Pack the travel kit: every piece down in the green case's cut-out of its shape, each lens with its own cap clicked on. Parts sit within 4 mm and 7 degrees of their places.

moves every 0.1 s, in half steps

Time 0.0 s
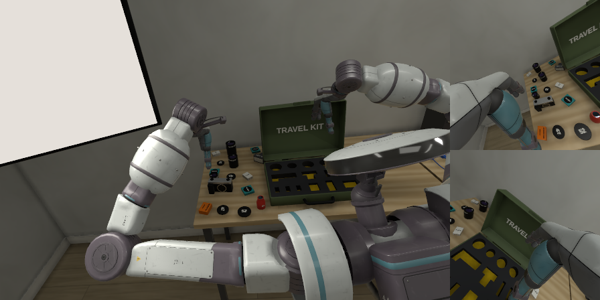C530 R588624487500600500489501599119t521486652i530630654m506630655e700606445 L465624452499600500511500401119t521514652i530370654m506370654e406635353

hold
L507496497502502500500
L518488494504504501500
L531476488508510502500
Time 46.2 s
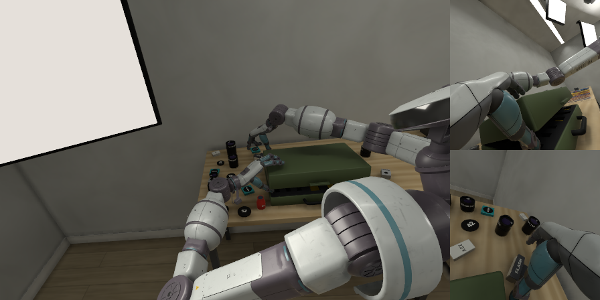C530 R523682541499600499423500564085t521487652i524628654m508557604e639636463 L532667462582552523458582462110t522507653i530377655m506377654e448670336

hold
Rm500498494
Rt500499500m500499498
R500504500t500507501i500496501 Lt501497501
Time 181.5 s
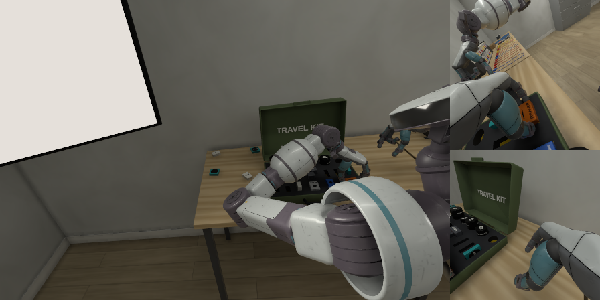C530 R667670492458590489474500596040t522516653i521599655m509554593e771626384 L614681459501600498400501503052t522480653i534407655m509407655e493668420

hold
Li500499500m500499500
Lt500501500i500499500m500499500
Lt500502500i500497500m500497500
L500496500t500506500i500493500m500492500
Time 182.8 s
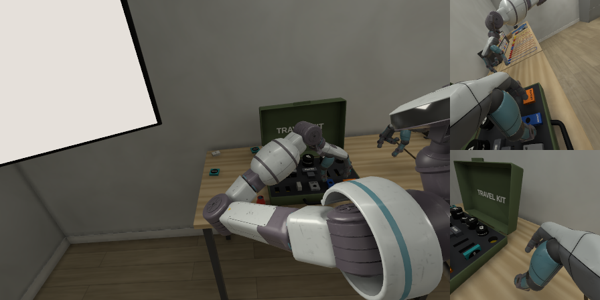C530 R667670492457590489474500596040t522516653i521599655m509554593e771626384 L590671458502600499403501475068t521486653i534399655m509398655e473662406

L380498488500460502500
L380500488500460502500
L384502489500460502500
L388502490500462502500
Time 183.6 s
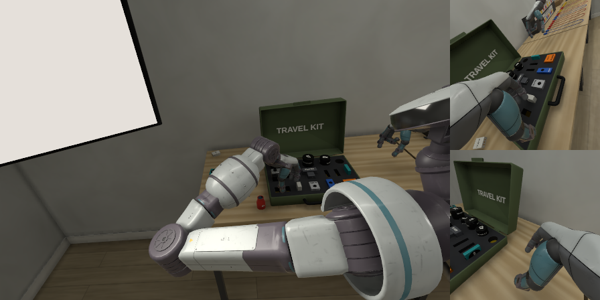C530 R667670492457590489474500596040t522516653i521599655m509554593e771626384 L541671453501600500433501426068t521486653i534399655m509398655e441646360

L388504490500464502500
L396508490500466502500
L416514492502470502500
L438518495502478502500
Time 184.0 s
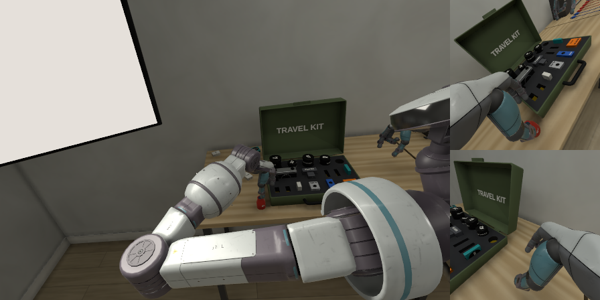C530 R667670492457590489474500596040t522516653i521599655m509554593e771626384 L519673451501600501454501411068t521486653i534399655m509398655e435631339

R500500500 L464522496500488500500
L484522499
L496516501500498502500
L500508500
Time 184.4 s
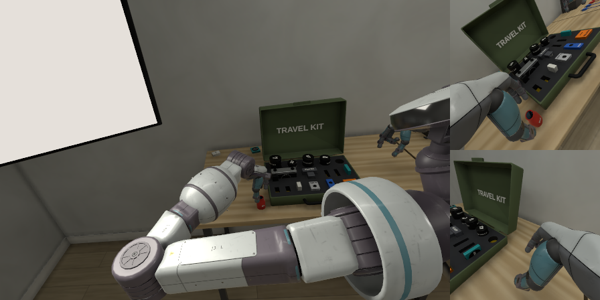C530 R667670492458590489474500596040t522516653i521599655m509554593e771626384 L513677451500600501460501408068t521486653i534399655m509398655e434627335

hold
hold
L500500500
hold
L500502500t500497500i500502500m500502500
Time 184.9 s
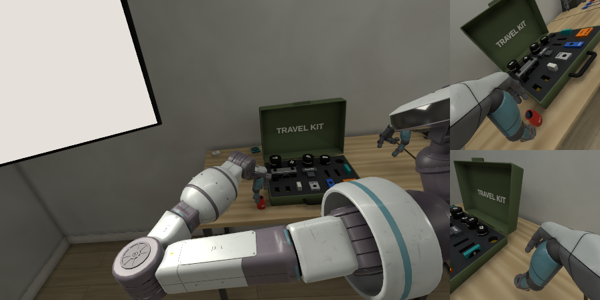C530 R667670492458590489474500596040t522516653i521599655m509554593e771626384 L514678451500600501460501408068t521486653i534399655m509398655e434628335

L500506500t500494500i500505500m500505500
L500512500t500494500m500505500
L500520502t500495500i500505500m500506500
L500526502500502498500t500496500i500505500m500506500
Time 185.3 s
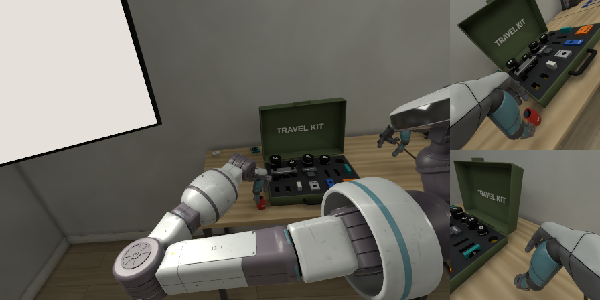C530 R667670492458590489474500596040t522516653i521599655m509554593e771626384 L514681451500600501460501408056t522480653i534404655m509404655e434628335

L500522502t500496500i500505500m500506500
L500516500i500505500m500506500
Lt500496500i500505500m500506500
L500504500t500496500i500505500m500506500
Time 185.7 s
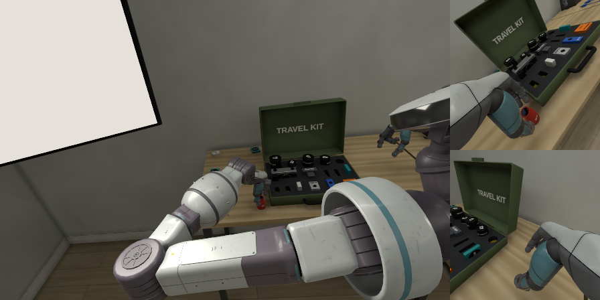C530 R667670492458590489474500596040t522516653i521599655m509554593e771626384 L514684451501600501459501409045t522476653i534410655m509412655e434629335

L500502500t500496500i500505500m500506500
Lt500495500i500505500m500506500
Lt500495500i500505500m500506500
Lt500495500i500505500m500506500
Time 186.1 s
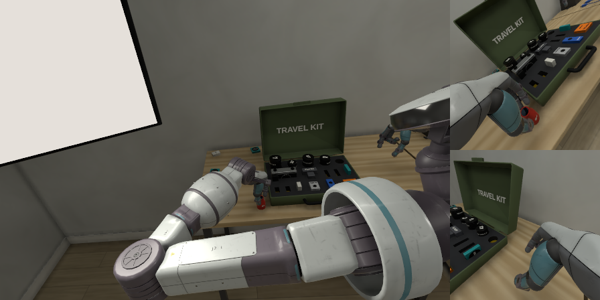C530 R667670492458590489474500596040t522516653i521599655m509554593e771626384 L514684451501600501459501409032t522470654i534416655m509419655e434629335

Lt499495500i500506500m500506500
Lt499495500i500506500m500506500
Lt500495500i500506500m500506500
Lt500499500i500506500m500501500
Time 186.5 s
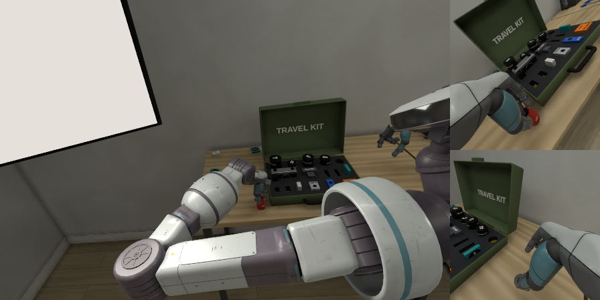C530 R667670492458590489474500596040t522516653i521599655m509554593e771626384 L514684451501600501459501409022t521466654i534424655m509424656e434629335

Li500506500
Li500506500m500500499
Lt501490498i499503499m500506498
Lt501483496i499504498m499508497
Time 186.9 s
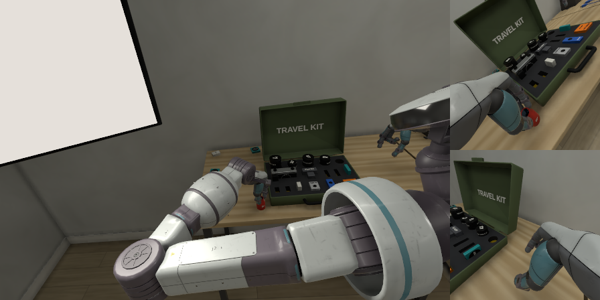C530 R667670492458590489474500596040t522516653i521599655m509554593e771626384 L514684451501600501459501409020t521467654i534427655m509425655e434629335

L500500500t501486497i499502498m499506498
L500492500t501486497i499505498m499507498
L500480500t501485496i499506498m500508497
L500460500i499507498
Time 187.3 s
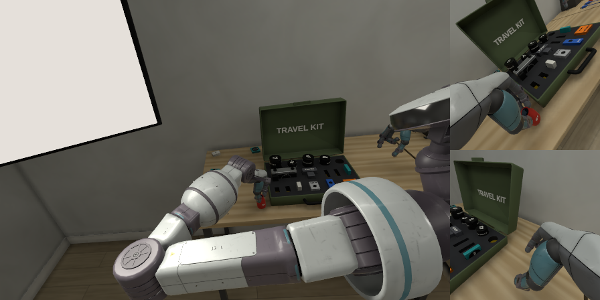C530 R667670492458590489474500596040t522516653i521599655m509554593e771626384 L514681451501600501459501409019t521465653i534426655m509425655e434629335

L502440502
L513420507500502500500
L530412515500506500500e504516546
L557420529500510500500t501483495i498508497m499510496e515542589
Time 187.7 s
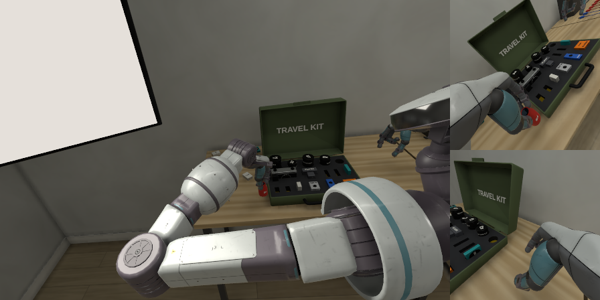C530 R667670492458590489474500596040t522516653i521599655m509554593e771626384 L518664453501600502457502410019t521465653i534426655m509425655e434629340

L583436543500514502500t502481495i498509497
L601458553498518500500t502480495m499511495
L608476556498520500500
L611490555500520500500
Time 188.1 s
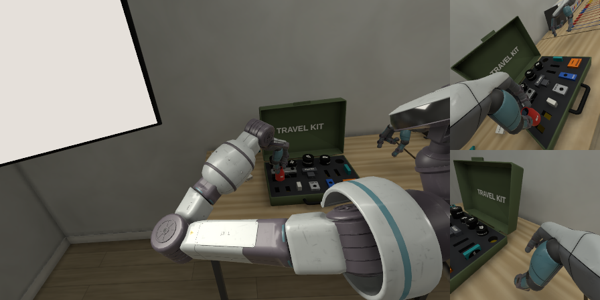C530 R667670492458590489474500596040t522516653i521599655m509554593e771626384 L540656464501600500445501417019t521464653i534426655m509425655e443644369

L611496555502520500500e568536629
L611498555502520500500e570526620
L611500555502520500500e576522613
L611500555500520500500e579518605
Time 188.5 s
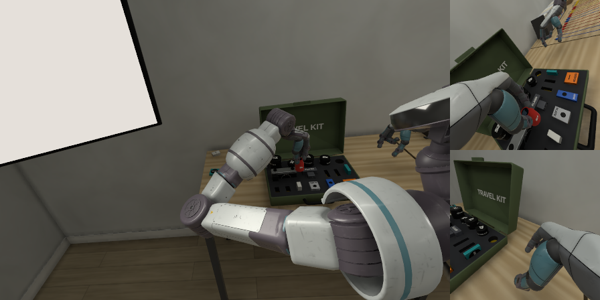C530 R667670492458590489474500596040t522516653i521599655m509554593e771626384 L564655476500600500433500426019t521464653i534426655m509425655e459650397

L611500555500522498500e583512598
L611500555502520498500
L611500555502520498500
L611500555502520498500
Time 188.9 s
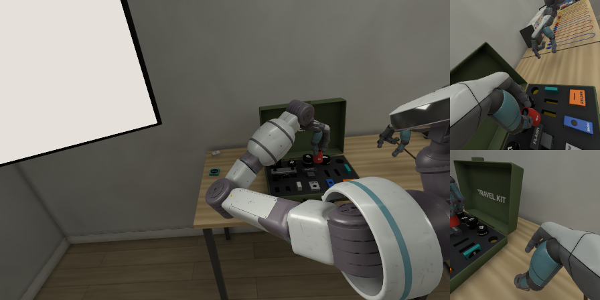C530 R667670492458590489474500596040t522516653i521599655m509554593e771626384 L589655488501600500422500438019t521464653i534426655m509425655e479652418

L609502554502520498500
L603510551502518500500
L596516548502518500500e583494553
L581526540502516498500e568502537
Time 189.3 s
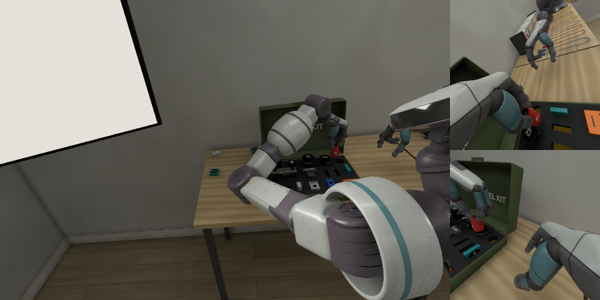C530 R667670492458590489474500596040t522516653i521599655m509554593e771626384 L611658499500600500413500450019t521464653i534426655m509425655e499651432

L562532534502510498500e553510522
L535540520500506498500e529518506
L514540509
L502536502
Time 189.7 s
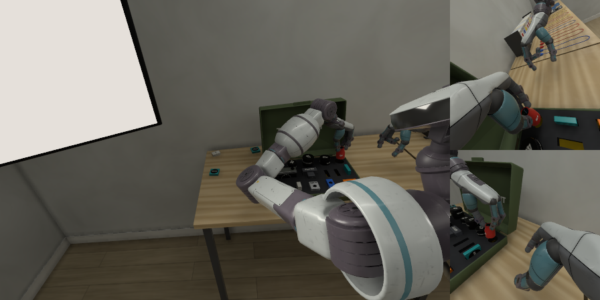C530 R667670492458590489474500596040t522516653i521599655m509554593e771626384 L619666503500600500411500453019t521464653i534426655m509425655e508654435

L500524502502500498500
L498516500
L498508500
hold
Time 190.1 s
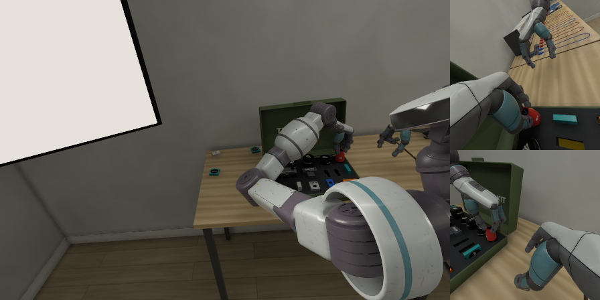C530 R667670492458590489474500596040t522516653i521599655m509554593e771626384 L618669503501600501411501454019t521464653i534426655m509425655e507656434

L500500500
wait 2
L502506502504500501500
L502512502506500501500
L502514502506500501500
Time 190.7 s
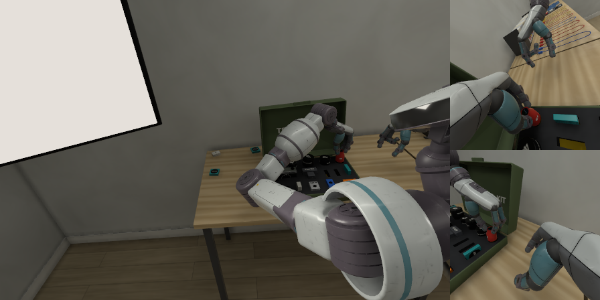C530 R667670492458590489474500596040t522516653i521599655m509554593e771626384 L619670503500600503411502454019t521464653i534426655m509425655e507657433

L500514500
L500520500500500500500
L500526500
L500528500
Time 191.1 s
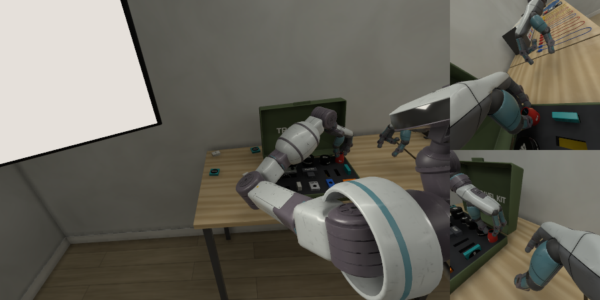C530 R667670492458590489474500596040t522516653i521599655m509554593e771626384 L619674504500600504411502454019t521464653i534426655m509425655e507659432

L500526500
L500516500
L500508500
L500504500
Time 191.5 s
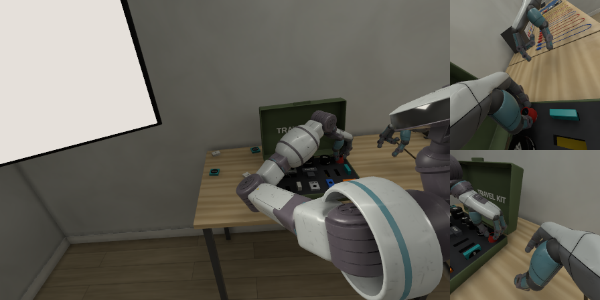C530 R667670492458590489474500596040t522516653i521599655m509554593e771626384 L619678504500600504411502454019t522464653i534426655m509425655e507661431

hold
Lt501481495m499511495
hold
Lt500485496i499507498m500509496
L500500500t500495499i500502499m500503499
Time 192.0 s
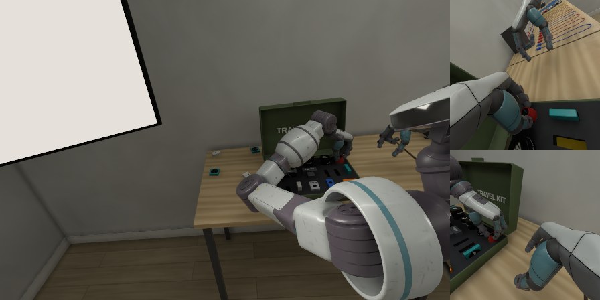C530 R667670492458590489474500596040t522516653i521599655m509554593e771626384 L619678503500600504411502454019t521465653i534426655m509425655e507662431

Lt500501500i500499500m500499500
L500500500
Li500499500m500499500
Lt500501500i500499500m500499500
Lt500503500i500497500m500497500
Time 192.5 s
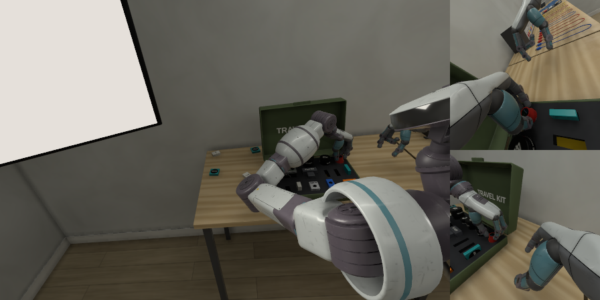C530 R667670492458590489474500596040t522516653i521599655m509554593e771626384 L619678503500600504411502454023t521467654i534424655m509423655e507662431

Lt500506500i500491500m500491500
L500498500t500508499i500488499m500488499
L500484500t500509500i500488500m500488500
L500468500t500509500i500489500m500489500
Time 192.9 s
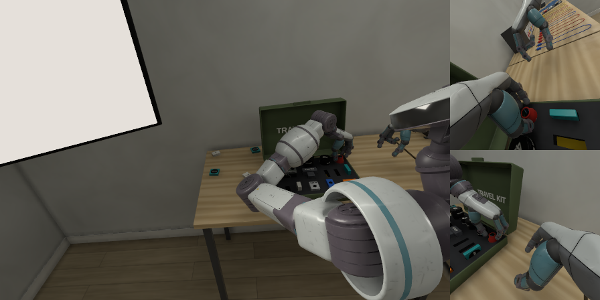C530 R667670492458590489474500596040t522516653i521599655m509554593e771626384 L619677504500600504411502454042t521474653i534413654m509412655e507661432

L498460500t500510500i500489500m500490500
L495460497t500511500i500489500m500489500
L485458493498498500500t500512500i500489500m500489500
L472456486498496500500t500508500i500492500e474476498
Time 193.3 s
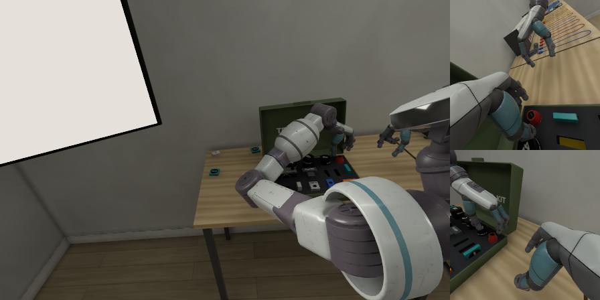C530 R667670492457590489474500596040t522516653i521599655m509554593e771626384 L617668503500600504412502453067t521487653i534400654m509399655e506657433

L451458473497492497500t500503500
L430464462495490497500
L412476454493488496500
L399484447491486496500
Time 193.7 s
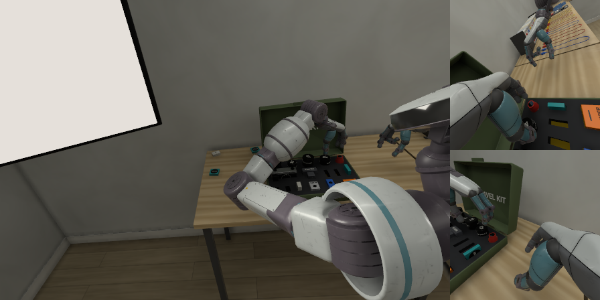C530 R667670492457590489474500596040t522516653i521599655m509554593e771626384 L603660495502600501415502447075t521490653i534395654m509395655e493655427

L392492444489484494500
L387498447489484494500e405502420
L383502456491484494500
L381500466491482494500
